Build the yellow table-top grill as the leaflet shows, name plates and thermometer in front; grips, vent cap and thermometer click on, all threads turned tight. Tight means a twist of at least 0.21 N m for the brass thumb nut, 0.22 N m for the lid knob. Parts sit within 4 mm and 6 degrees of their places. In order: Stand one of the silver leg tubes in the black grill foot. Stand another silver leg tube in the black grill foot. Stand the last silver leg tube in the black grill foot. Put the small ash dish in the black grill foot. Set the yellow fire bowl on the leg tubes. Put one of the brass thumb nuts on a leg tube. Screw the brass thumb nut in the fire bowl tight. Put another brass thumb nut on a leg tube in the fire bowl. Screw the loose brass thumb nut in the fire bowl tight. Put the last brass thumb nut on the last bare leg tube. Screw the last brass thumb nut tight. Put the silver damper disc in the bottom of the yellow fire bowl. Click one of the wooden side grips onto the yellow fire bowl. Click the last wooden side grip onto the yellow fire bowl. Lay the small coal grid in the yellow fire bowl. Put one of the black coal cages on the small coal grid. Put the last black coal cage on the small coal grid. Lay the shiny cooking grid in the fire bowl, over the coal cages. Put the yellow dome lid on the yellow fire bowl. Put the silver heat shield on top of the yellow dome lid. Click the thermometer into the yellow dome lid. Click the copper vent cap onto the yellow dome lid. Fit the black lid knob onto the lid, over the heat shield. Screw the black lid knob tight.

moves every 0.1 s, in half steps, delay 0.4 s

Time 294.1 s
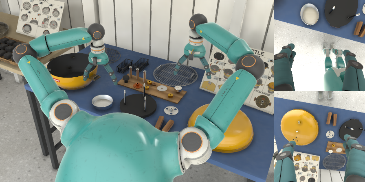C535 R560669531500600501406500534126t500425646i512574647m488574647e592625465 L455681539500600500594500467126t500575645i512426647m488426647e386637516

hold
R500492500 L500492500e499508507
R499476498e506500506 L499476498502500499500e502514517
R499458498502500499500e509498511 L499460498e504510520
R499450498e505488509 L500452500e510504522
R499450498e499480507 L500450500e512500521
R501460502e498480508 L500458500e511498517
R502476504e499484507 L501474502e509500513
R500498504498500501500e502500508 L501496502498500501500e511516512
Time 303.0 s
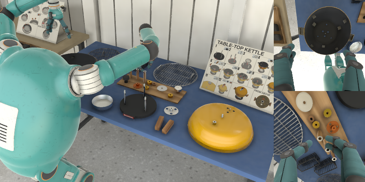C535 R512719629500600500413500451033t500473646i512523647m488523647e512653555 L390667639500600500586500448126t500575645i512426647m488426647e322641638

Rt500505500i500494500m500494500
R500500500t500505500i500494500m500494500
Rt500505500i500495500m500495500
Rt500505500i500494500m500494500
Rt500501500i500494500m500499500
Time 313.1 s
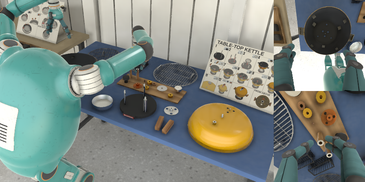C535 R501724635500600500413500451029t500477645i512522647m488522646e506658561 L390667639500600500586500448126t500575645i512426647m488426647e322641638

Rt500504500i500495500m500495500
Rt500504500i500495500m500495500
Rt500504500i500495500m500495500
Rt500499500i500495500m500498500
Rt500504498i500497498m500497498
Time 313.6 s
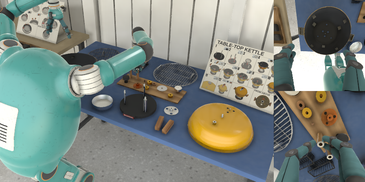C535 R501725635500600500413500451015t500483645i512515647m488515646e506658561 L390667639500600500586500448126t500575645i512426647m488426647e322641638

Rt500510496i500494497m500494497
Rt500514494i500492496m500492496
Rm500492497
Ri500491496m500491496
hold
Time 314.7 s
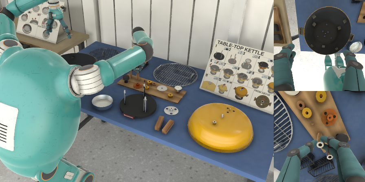C535 R501725635500600500413500451006t500487645i512510646m488511646e506658561 L390667639500600500586500448126t500575645i512426647m488426647e322641638

R512442422500496500500
R516446402500494500500
R514448396498492501500
R513450392497494500500
R514452393497494500500e538464399
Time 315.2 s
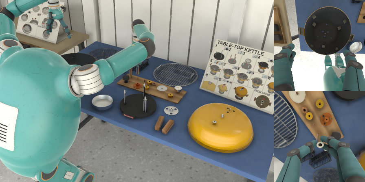C535 R502712631500600500413500450006t500487645i512510646m488511646e510651557 L389667640500600500586500448126t500575645i512426647m488426647e322641638

R514456399498494501500
R512466406498494501500
R508488430
R506506455498498501500
R503508479498498501500
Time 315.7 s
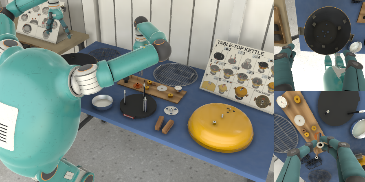C535 R506698603501600501416501445006t500487645i512510646m488511646e524641531 L390667639500600500586500448126t500575645i512426647m488426647e322641638

hold
hold
R500502500
R502504499498500501500
R505506496
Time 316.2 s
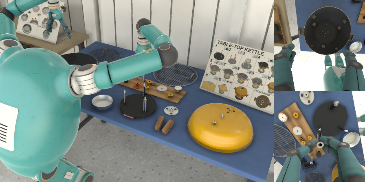C535 R508695587501600501418501442006t500487645i512510646m488511646e528639515 L390667639500600500586500448126t500575645i512426647m488426647e322641638

R505508496
R503508495
R503506495
R505506493500500503500
R503508495
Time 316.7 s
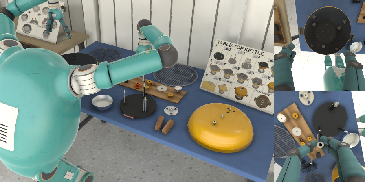C535 R508696586500600500418500442006t500487645i512510646m488511646e528639515 L390667639500600500586500448126t500575645i512426647m488426647e322641638

R505508496
R503510497
R502510499
R500510500
R500510500
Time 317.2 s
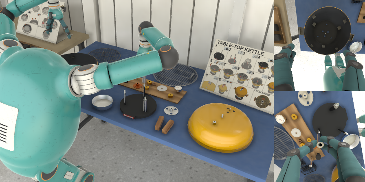C535 R509698585499600499418498442006t500487645i512510646m488511646e528640513 L390667639500600500586500448126t500575645i512426647m488426647e322641638

R500510500
R500510500
R500510500
R500510500
hold
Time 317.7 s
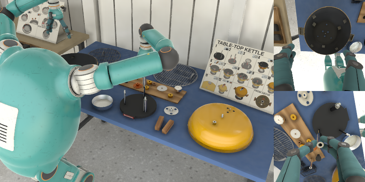C535 R510701584499600499418498442006t500487645i512510646m488511646e528641513 L390667639500600500586500448126t500575645i512426647m488426647e322641638

hold
hold
R499520498
R500540500
R500552500
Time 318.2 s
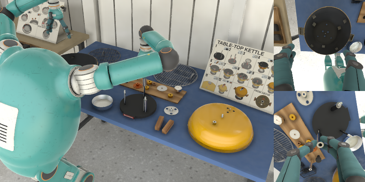C535 R510703584499600499418499442006t500487645i512510646m488511646e529642513 L390667639500600500586500448126t500575645i512426647m488426647e322641638

R500552500
R500552500e503516503
R500550500e501514507
R500544500e501512504
R500534500
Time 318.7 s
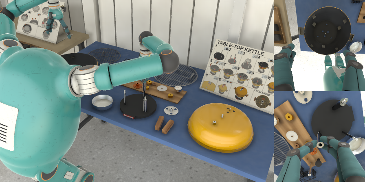C535 R510711584499600499418498442006t500487645i512510646m488511646e529644513 L390667639500600500586500448126t500575645i512426647m488426647e322641638

R500518500
R500506500
hold
hold
Rt500506498i500496499m500496499
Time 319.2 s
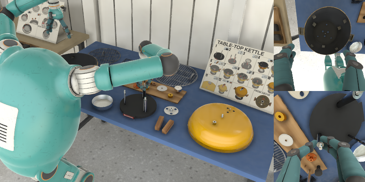C535 R509723584499600499418498442006t500487645i512510646m488510646e529648515 L390667639500600500586500448126t500575645i512426647m488426647e322641638

R500500500t500499500i500499500m500499500
Rt500498500i500501500m500501500
R500498500t500497500i500503500m500503500
R500484500t500497500i500504500m500504500
R500466500t500492500i500510500m500509500
R500454500t500486500i500516500m500515500
R498450504m500513500
R491452529500506500500m500509500
R483458557500510500500
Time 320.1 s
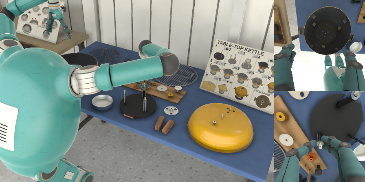C535 R509721584499600499418498442014t500483645i512514646m488514646e530648515 L390667639500600500586500448126t500575645i512426647m488426647e322641638

R472480584499514498500
R465500601499518498500
R463512608502520499500
R464512609502520499500e452510604
R463514608502520499500
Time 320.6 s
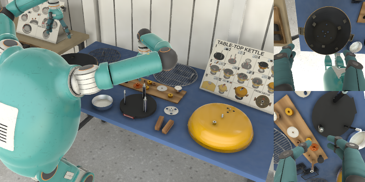C535 R507708593499600500415499447042t500470645i512529647m488529646e528645519 L390667639499600500586500448126t500575645i512426647m488426647e322641638

R465516606502520499500
R467520599500518497500
R470520588500516497500
R476516568503512497500
R485512544504508499500
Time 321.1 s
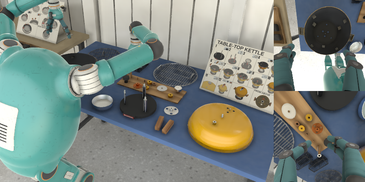C535 R497711623499600500407499463042t500470645i512529647m488529646e516648548 L390667639499600500586500448126t500575645i512426647m488426647e322641638

R495506522
R501502507502502499500
hold
hold
R500520500t500503500i500496500m500496500
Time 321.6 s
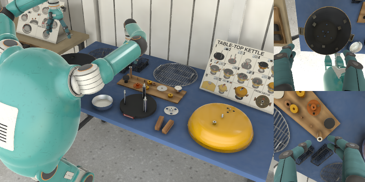C535 R491716641500600500403500475042t500470645i512529647m488529646e499653567 L389667639499600500586500448126t500575645i512426647m488426647e322641638

R497540500t500504500i500495500
R497546500i500495500m500496500
R500536500t500504500i500495500m500496500
R502522499i500495500m500496500
Rt500504500i500495500m500496500
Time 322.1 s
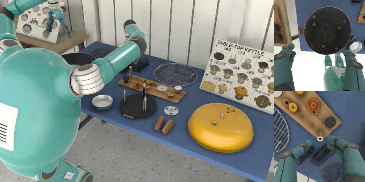C535 R491719641500600500403500475039t500471645i512527647m488528646e499654567 L389667639500600500586500448126t500575645i512426647m488426647e322641638

Ri500495500m500496500
Rt500504500i500495500m500496500
Ri500495500m500496500
Rt500503501i500495500m500496500
Rt500503501i500495500m500496500
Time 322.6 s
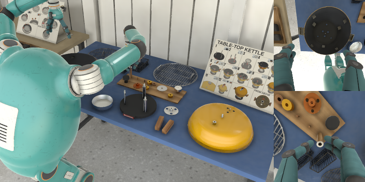C535 R490725641500600500403500475027t500477645i512520647m488522646e498658568 L390667639500600500586500448126t500575645i512426647m488426647e322641638

Rt500504500i500495500m500496500
Rt500505500i500495500m500496500
Rt500505500i500495500m500496500
Rt500499500i500501500m500496500
Rt500501499i500498499m500499500
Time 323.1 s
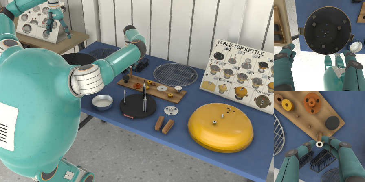C535 R490725641500600500403500475016t500482646i512513647m488516646e498658568 L390667639500600500586500448126t500575645i512426647m488426647e322641638

Rt500507498i500495498m500497499
Rt500511496i500492497m500495498
Rt500509497i500494498
Rt500508497i500494498m500493497
R500498500
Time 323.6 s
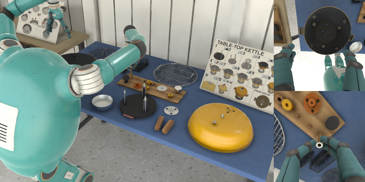C535 R490725641500600500403500475010t500484646i512510647m488513647e498658568 L390667639500600500586500448126t500575645i512426647m488426647e322641638

R500484500t500508497m500492497
R500466500
R500452500
R499446493
R496440467498494501500
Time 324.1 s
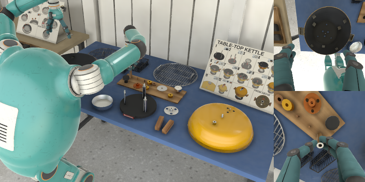C535 R490725641500600500403500475006t500487645i512507646m488513646e498658568 L390667639500600500586500448126t500575645i512426647m488426647e322641638

R491440434498486501500
R490450408501484502500t500509496m500491496
R489464394501482502500t500510496i500494498m500490496
R487472390500480503500t500511495i500493497
R487472390500480503500t500512495m500489496
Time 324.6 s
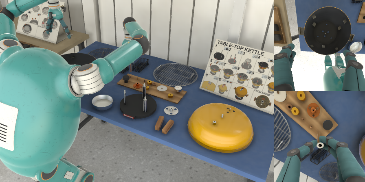C535 R490711637500600500404500472006t500487645i512507646m488513646e502651565 L389667640500600500586500448126t500575645i512426647m488426647e322641638

R487472390498480501500e542470414
R486472388498480501500
R486472391500480503500
R486474391500480503500
R488478397500480503500
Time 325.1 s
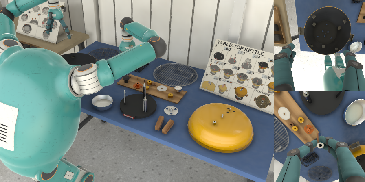C535 R486701608499600503411501455005t500487645i512506646m488513646e519643542 L390667639500600500586500448126t500575645i512426647m488426647e322641638

R489484407497482503500
R491496431497488503500
R495508457498492501500
R497508481t500509496i500495498
Rt500507497i500497499m500491496
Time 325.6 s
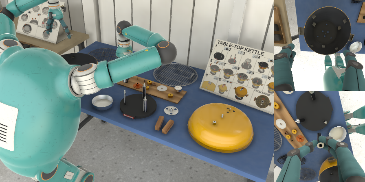C535 R483694579498600504420501440005t500488645i512506646m488513646e527637518 L390667639500600500586500448126t500575645i512426647m488426647e322641638

hold
hold
R502502499498500501500
R505506496
R506508495498500501500
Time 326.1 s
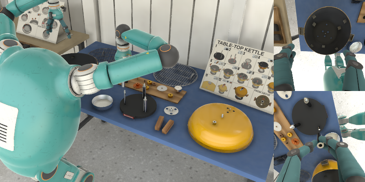C535 R482695571497600503423500436005t500487645i512507646m488513646e528637510 L390667639500600500586500448126t500575645i512426647m488426647e322641638

R506508495497500503500
R505508496
R505508496500500503500
R505510496
R505510496498500501500
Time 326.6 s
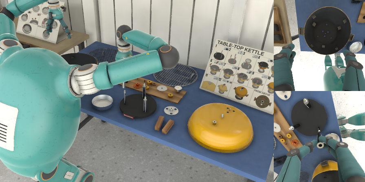C535 R482696570497600502423498436005t500487645i512507646m488513646e528637509 L390667639500600500586500448126t500575645i512426647m488426647e322641638

R502510499
R500510500
R500512500
R500512500
R500510500
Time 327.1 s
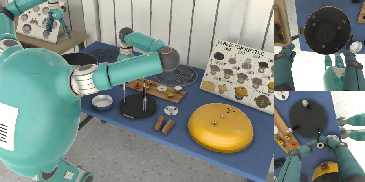C535 R484698569494600500424496436005t500487645i512507646m488513646e528638507 L390667639500600500586500448126t500575645i512426647m488426647e322641638

R500510500
R499510498
hold
hold
hold
